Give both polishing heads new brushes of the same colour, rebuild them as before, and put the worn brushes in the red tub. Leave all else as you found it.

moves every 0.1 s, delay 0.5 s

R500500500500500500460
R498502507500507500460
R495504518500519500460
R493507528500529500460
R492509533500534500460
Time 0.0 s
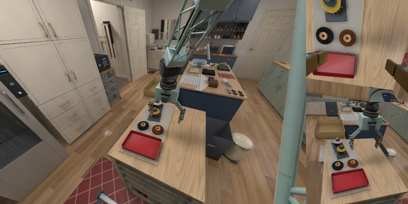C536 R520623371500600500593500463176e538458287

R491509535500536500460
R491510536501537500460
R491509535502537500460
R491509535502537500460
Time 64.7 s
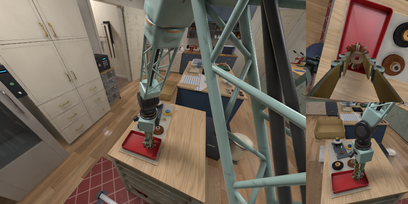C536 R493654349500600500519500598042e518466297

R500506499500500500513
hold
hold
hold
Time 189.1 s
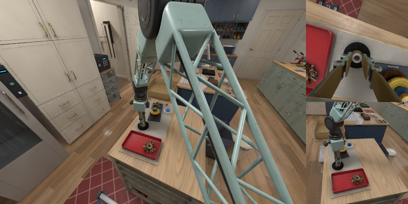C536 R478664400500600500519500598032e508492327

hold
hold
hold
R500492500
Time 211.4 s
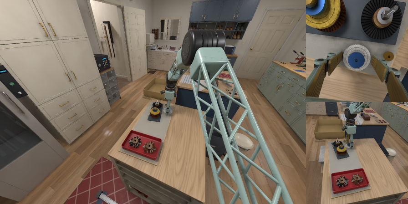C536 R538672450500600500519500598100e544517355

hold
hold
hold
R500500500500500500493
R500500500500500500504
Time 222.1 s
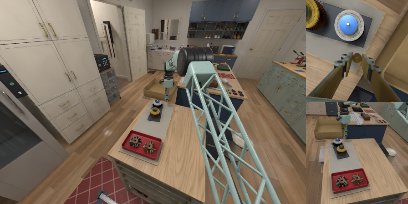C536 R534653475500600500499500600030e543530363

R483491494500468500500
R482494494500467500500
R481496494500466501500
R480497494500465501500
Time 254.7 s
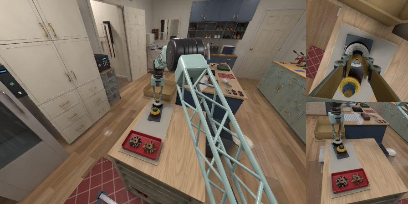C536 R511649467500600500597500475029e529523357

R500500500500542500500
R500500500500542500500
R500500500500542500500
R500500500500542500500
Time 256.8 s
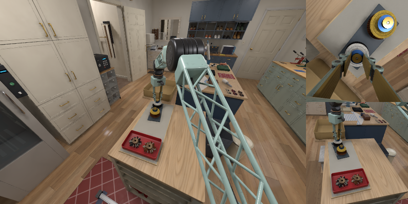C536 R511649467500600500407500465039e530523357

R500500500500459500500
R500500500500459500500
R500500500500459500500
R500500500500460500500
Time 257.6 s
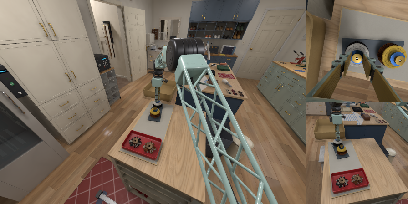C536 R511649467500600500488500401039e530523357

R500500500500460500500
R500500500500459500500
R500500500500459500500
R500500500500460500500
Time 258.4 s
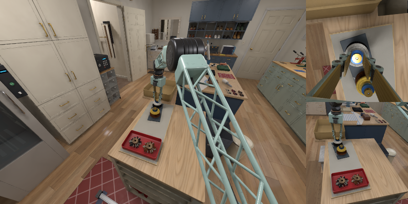C536 R511649467500600500589500454039e530523357

R500500500500477500500
R500500500500492500500
hold
R500500500500500500480
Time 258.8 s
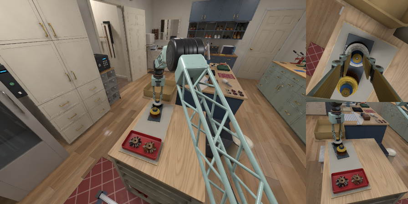C536 R511649467500600500599500513039e530523357

hold
hold
hold
hold
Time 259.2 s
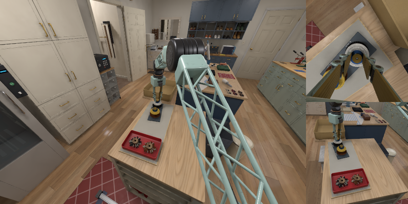C536 R511649467500600500591500541039e530523358

hold
hold
hold
R500500500500514500500
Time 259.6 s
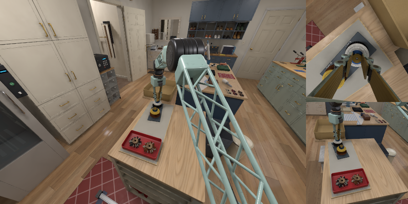C536 R511649467500600500591500541029e530523358

R500500500500529500500
R500500500500535500500
R500500500500534500500
R500500500500534500500
R500500500500534500500
R500500500500534500500
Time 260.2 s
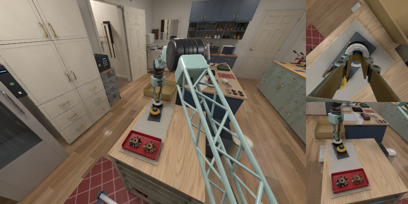C536 R511649467500600500598500521028e530523358

R500500500500534500500
R500500500500534500500
R500500500500533500500
R500500500500528500500
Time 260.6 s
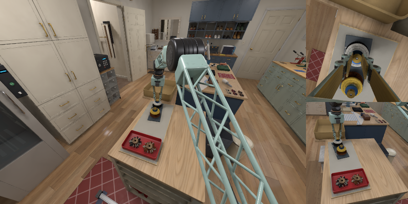C536 R511649467500600500596500470028e530523357

R500500500500522500500
R500500500500520500500
R500500500500520500500
R500500500500519500500
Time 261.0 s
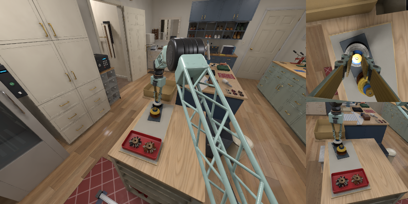C536 R511649467500600500574500432028e530523357

R500500500500519500500
R500500500500519500500
R500500500500519500500
R500500500500520500500
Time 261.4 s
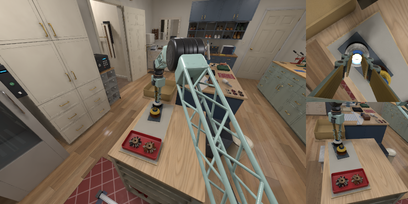C536 R511649467500600500543500410028e530523357

R500500500500521500500
R500500500500521500500
R500500500500520500500
R500500500500498500500
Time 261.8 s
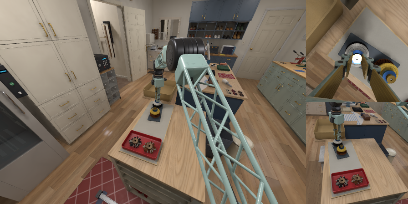C536 R511649467500600500520500402028e530523357

hold
hold
hold
hold
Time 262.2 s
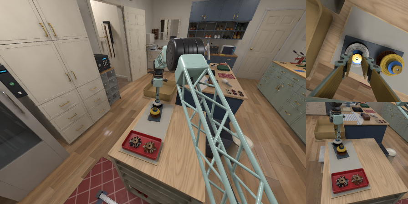C536 R511649467500600500492500400029e529523357

R500500500500503500500
R500500500500507500500
R500500500500510500500
R500500500500510500500
R500500500500508500500
hold
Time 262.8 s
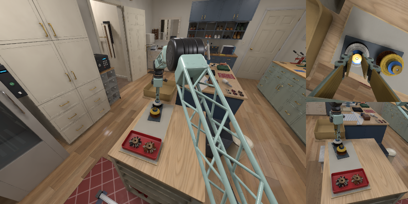C536 R511649467500600500496500400028e529523357

hold
R500500500500502500515
hold
hold
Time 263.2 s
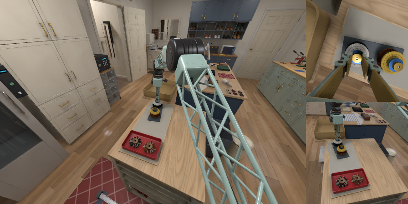C536 R511649467500600500486500401029e529523357

R500500500500502500500
hold
hold
hold
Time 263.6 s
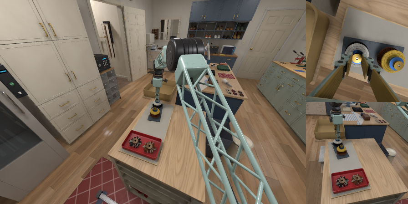C536 R511649467500600500485500401029e529523357

hold
R500488500500501500500
R500475500500501500540
R500460500500501500540
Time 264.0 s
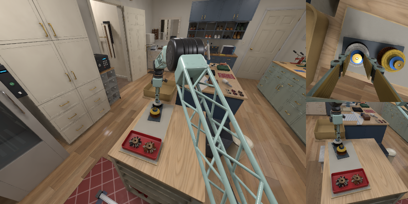C536 R511649467500600500483500401044e529523357

R500454500500500500540
R500450500499500500540
R500451499499500500534
R500463500
R500474500
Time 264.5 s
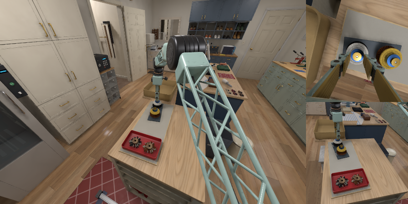C536 R511639467500600501482501402044e530519355

R500487500
hold
R500501500
hold
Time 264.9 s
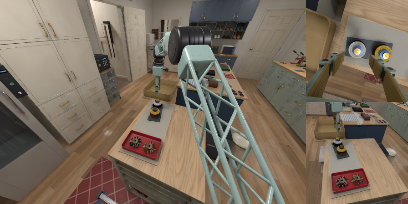C536 R511620467500600501482501402089e530513352

hold
hold
hold
hold
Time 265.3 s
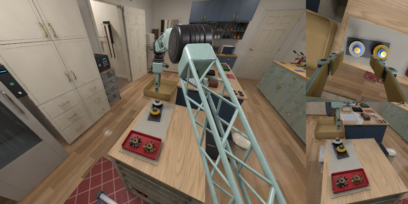C536 R511616466500600500482500402089e530513351

hold
hold
hold
hold
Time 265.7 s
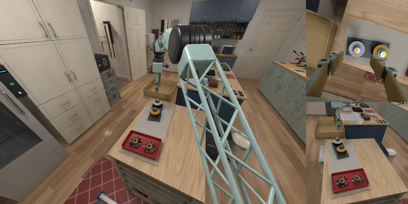C536 R511616467500600500482500402089e530513352

hold
hold
hold
hold
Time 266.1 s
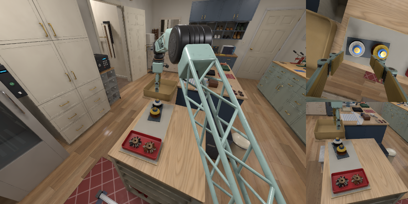C536 R511616467500600500482500402089e530513352

done
